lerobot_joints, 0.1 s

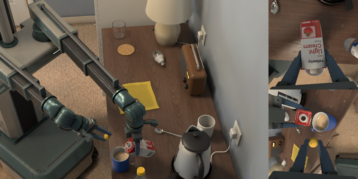R joints 5 74 84 36 -74 -164, 685 -87 938, 32 54 -77, -33 -70 -63, 26. L joints -15 179 189 -1 -90 -111, 793 -22 884, -1 1 -100, 81 -59 -1, 54. Torso joints 634. Camera 1425 -798 2302, -44 53 -73, 77 63 0
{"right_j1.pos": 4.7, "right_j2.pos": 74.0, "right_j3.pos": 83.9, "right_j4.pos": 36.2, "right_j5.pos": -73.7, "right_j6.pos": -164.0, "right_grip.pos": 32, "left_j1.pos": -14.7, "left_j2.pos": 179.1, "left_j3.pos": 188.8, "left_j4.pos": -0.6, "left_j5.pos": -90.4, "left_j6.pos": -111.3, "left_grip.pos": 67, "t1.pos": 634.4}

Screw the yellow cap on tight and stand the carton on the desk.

{"right_j1.pos": 4.7, "right_j2.pos": 73.9, "right_j3.pos": 83.7, "right_j4.pos": 36.3, "right_j5.pos": -73.7, "right_j6.pos": -164.0, "right_grip.pos": 0, "left_j1.pos": -14.7, "left_j2.pos": 179.0, "left_j3.pos": 188.6, "left_j4.pos": -0.7, "left_j5.pos": -90.3, "left_j6.pos": -111.3, "left_grip.pos": 65, "t1.pos": 634.5}
